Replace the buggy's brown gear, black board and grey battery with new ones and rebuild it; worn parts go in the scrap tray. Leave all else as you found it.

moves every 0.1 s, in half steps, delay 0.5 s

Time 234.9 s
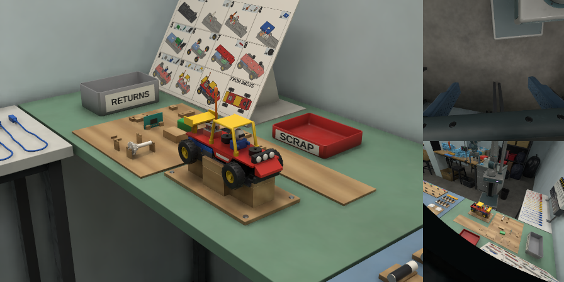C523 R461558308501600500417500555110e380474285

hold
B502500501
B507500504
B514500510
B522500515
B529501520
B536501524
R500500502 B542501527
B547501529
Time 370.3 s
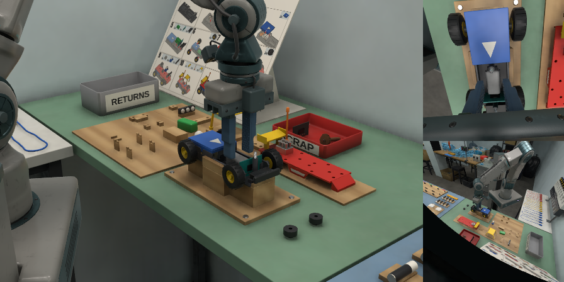C523 R509600479500600500578500563029e440490493

hold
hold
hold
R500496500
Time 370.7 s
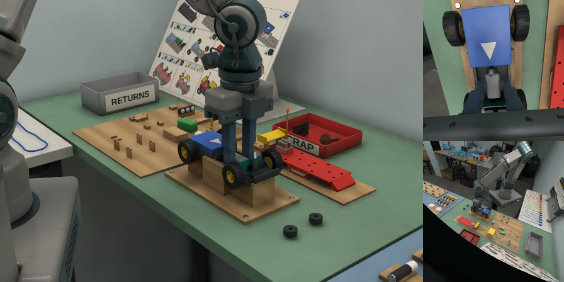C523 R509603479500600500578500563021e441491494

R500480500
R500464500e479490496
R504454501
R515454505
R547464519
R574478534
R595494554
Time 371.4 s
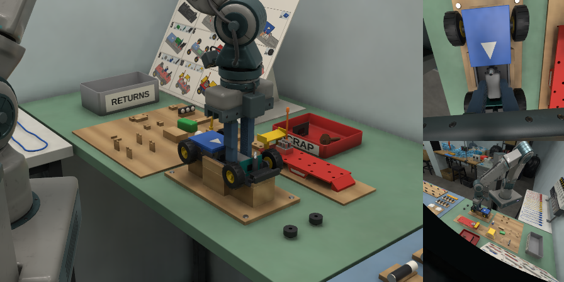C523 R509602479500600500578500563021e440490493

R601504567
R598510580
R593514589
R583518598
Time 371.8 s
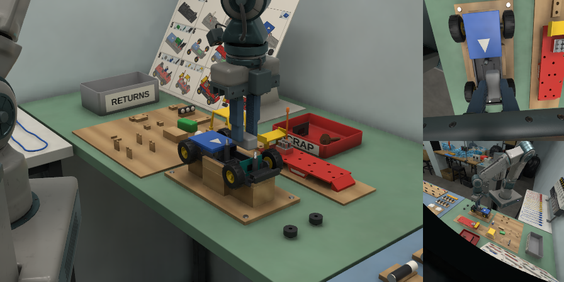C523 R514592481500600500578500563021e439490493

R572522604500498498500
R561524610
R551526614
R539530613
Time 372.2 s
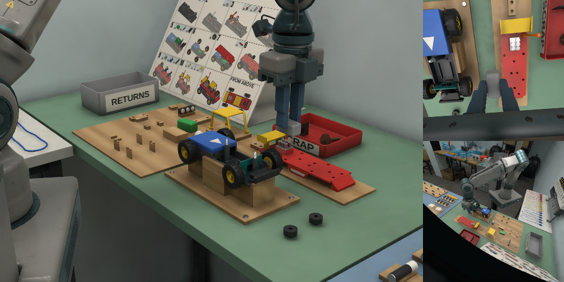C523 R534592495499600500578501563021e453502501

R527532605
R515530576
R507526547
R502516520
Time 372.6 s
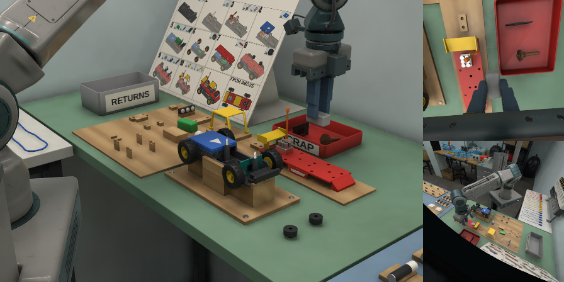C523 R548596513500600499577501563021e465518507

R500504508502498500500
hold
R500498500
R500504500
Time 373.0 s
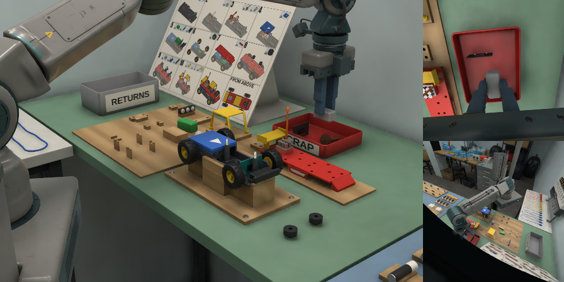C523 R556603537500600499577501564021e473533511

R505516503
R508532509
R507540507
R502538502e502524510
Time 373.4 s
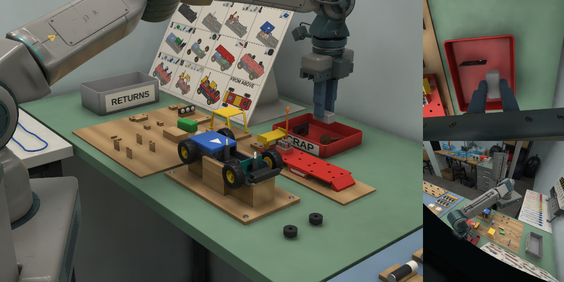C523 R556605540500600500577500564021e474535511

R500522500
R498510500
hold
hold
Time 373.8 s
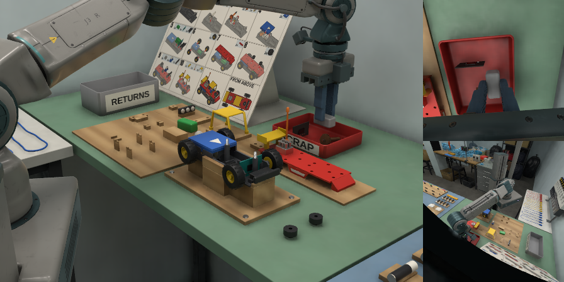C523 R557608541500600500577500564021e475538511

hold
R500500500500500500510
R500500500500500500508
hold
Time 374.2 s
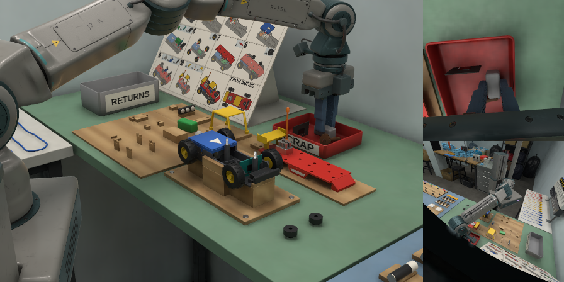C523 R557614541500600500577500564021e475541512

hold
R500490500
R500472500
R487462496
R466464495
